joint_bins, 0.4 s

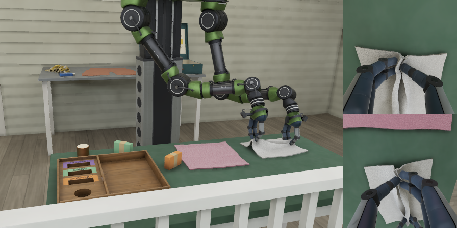R joints -48 31 69 -34 -77 -122, 528 193 62, 0 0 -100, -99 15 0, 0, tips 0 -8 146, 12 8 147, -12 6 146. L joints 25 9 93 22 -69 145, 550 395 18, 0 0 -100, 99 -15 0, 4, tips 0 9 142, 12 -13 145, -12 -11 145. Torso joints 629. Base. Camera 1593 -803 575, -85 44 -28, 45 89 3

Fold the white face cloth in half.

128 128 128 128 128 128 0 128 128 128 128 128 128 128 128 128 128 128 130 128 126 129 0 128 126 127 128 130 127 128 130 127 128 128 128 128
